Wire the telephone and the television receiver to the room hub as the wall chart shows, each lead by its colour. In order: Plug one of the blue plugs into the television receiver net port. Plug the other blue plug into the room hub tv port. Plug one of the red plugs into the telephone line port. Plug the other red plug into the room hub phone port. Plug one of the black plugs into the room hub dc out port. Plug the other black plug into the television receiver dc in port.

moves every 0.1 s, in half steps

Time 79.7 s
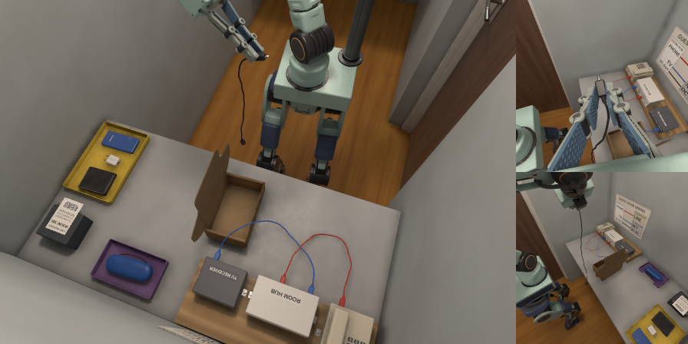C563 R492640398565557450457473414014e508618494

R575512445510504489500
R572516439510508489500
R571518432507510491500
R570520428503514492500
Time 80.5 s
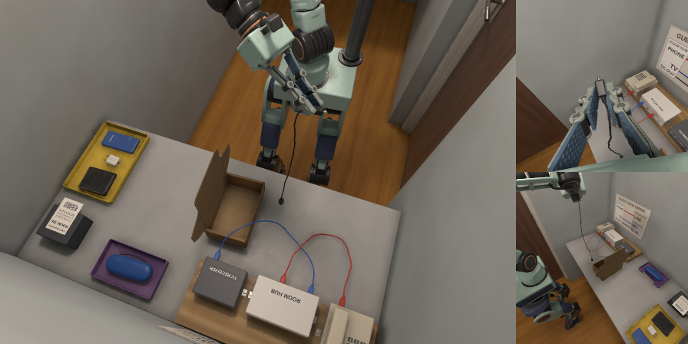C563 R525649367560551439435487425014e513616492

R545524434489536494500e479516533
R538526437489538494500e484514526
R529530444489536494500e481512515
R522536449491534494500e489504502
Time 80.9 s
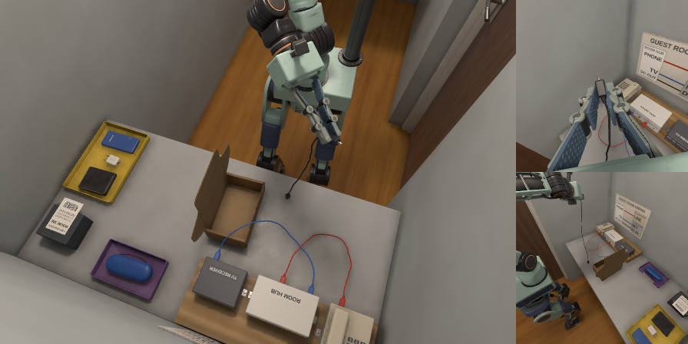C563 R533656353543544421417486446014e509619496

R513542455493532495500e499496492
R509550459497532495500e503492480
R500560464499530496500e498492471
R493564468501526494500
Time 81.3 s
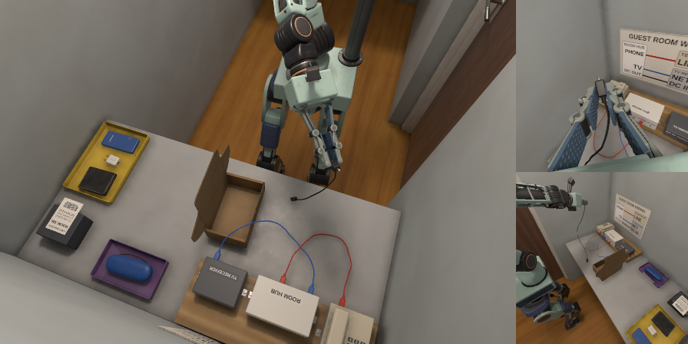C563 R535667346528541413407488465014e509617492

R484568475503524494500
R477574480507524495500
R472576483511522496500
R468576485515520494500
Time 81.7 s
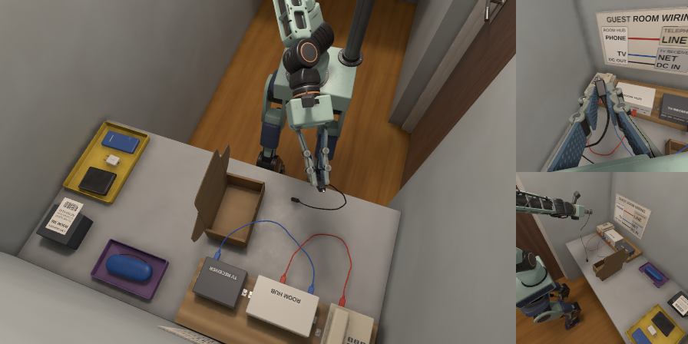C563 R529685341513546412402494483014e504616482

R466578483515520494500
R466586483517520497500
R467590481517520497500
R471590479517518495500
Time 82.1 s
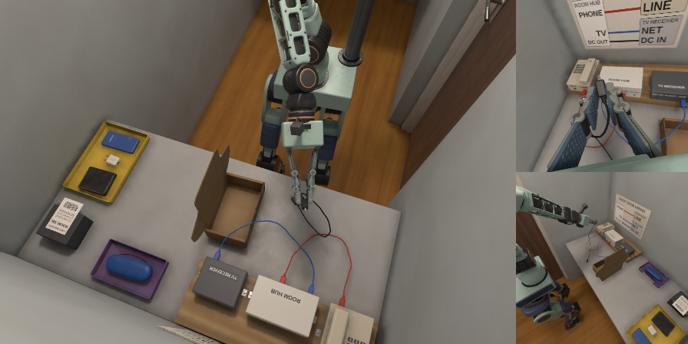C563 R522703337502556417400499497014e504615468

R473588480517518495500
R475582478517516497500e476516421
R477582478517516497500e460528421
R474596474519518497500e466536408
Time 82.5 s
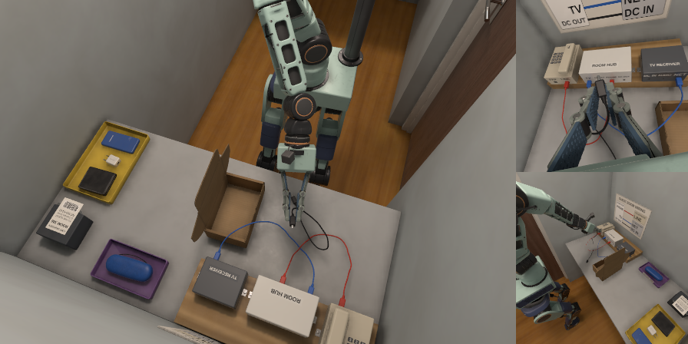C563 R517720333495565424400502508014e498619450

R477608466523520498500e472546396
R477612464525520496500e474556393
R475614464525522496500e474566393
R473608463521520497500
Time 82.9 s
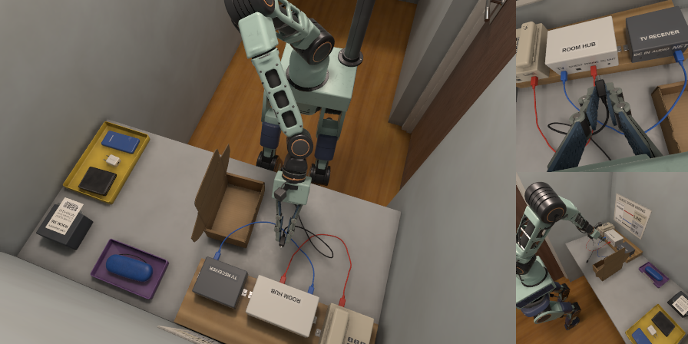C563 R512744325486577438403501523014e491631428

R476604462518518499500
R478588460512514500500
R482572459508510499500
R485548465
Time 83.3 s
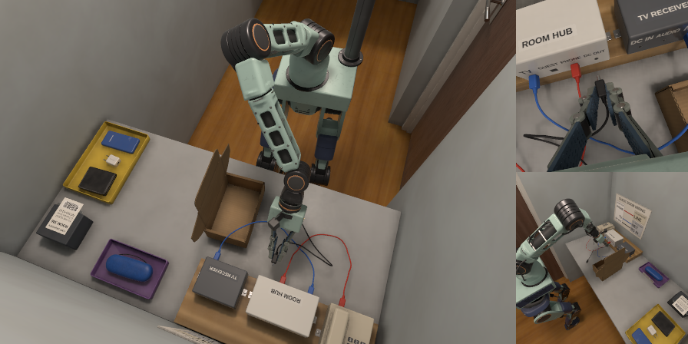C563 R507766316480584449406498534014e488647410

R490528476
R496510487
hold
hold
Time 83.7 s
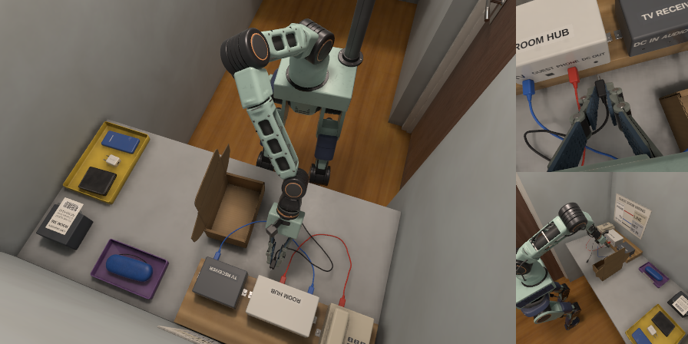C563 R506769314480584449406499534014e488651407

R500498500
hold
hold
hold
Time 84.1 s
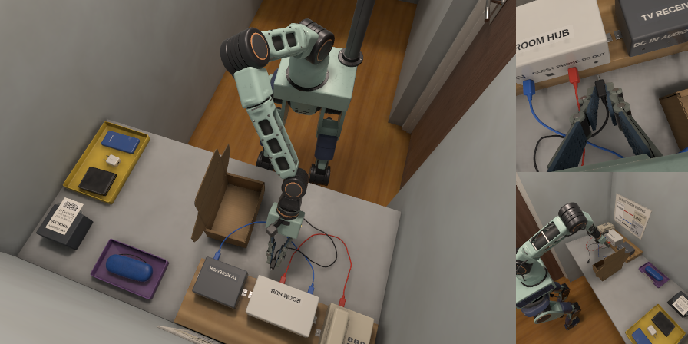C563 R506768314481584449406499534014e488651408

hold
hold
R497502493
R494504487
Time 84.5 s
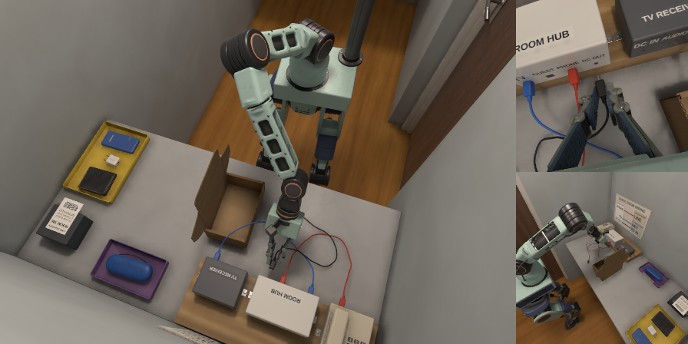C563 R506768313481584449406499534014e488651407

R491506478502500498500
R490506472502502498500
R490504474
R491502478
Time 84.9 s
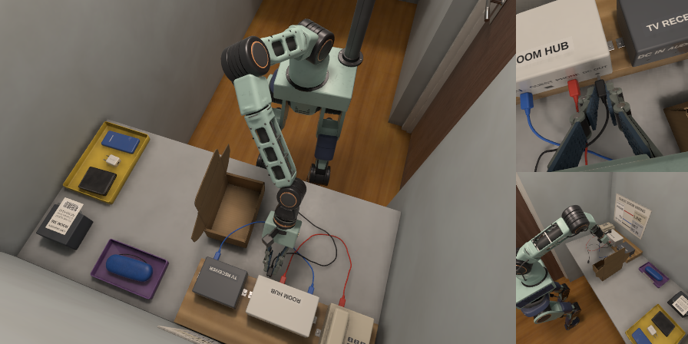C563 R503770307481585450406499535014e488654405

R493498481e495512495
R491500478
R490500476
R490500474
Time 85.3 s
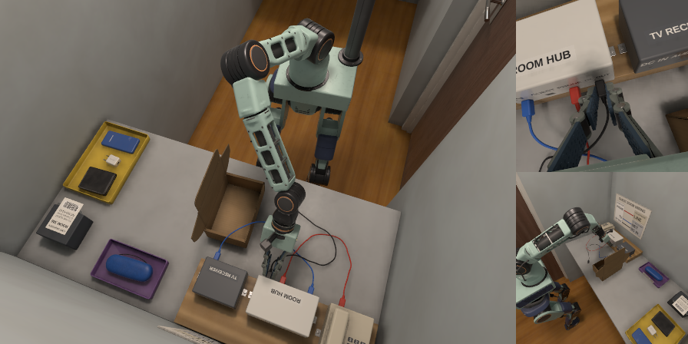C563 R503770305481585451406499534014e487656403

R490500474
R489500470
R487500470
hold
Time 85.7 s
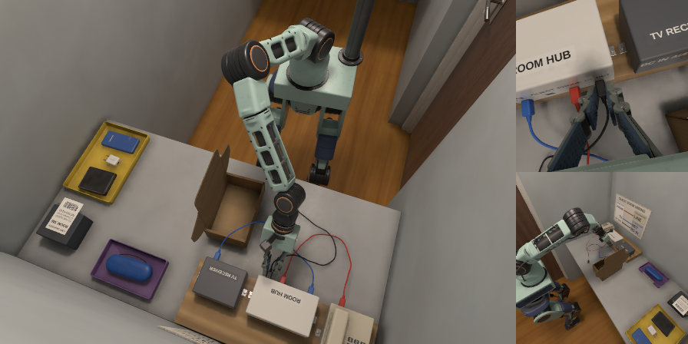C563 R503770305481586452406499534014e487657403

hold
R491500478
R494500487
R497500495
R499500504
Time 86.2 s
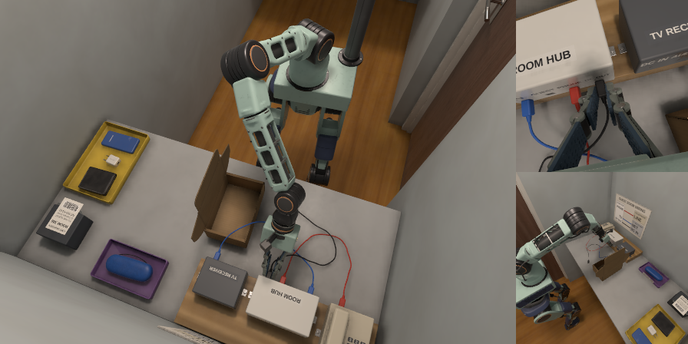C563 R503770305481585451406499534014e487656403

R501500504
hold
hold
R499498504500500500521
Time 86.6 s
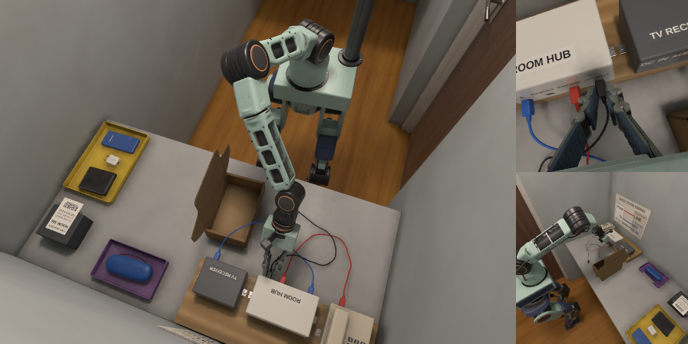C563 R503770305481584450406499534014e487656404

hold
R500498502
hold
R502502500
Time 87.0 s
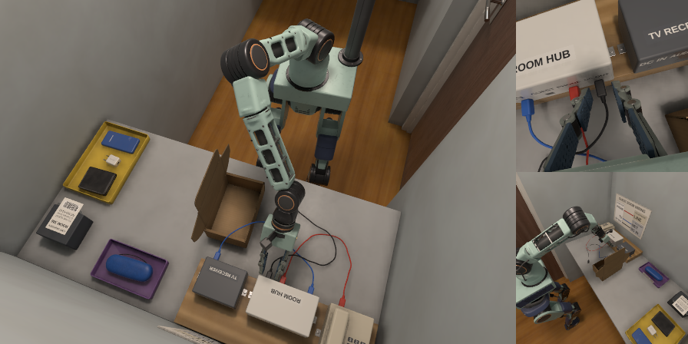C563 R502770305481584450406499534036e487655404

hold
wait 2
R500500498
hold
R500500500
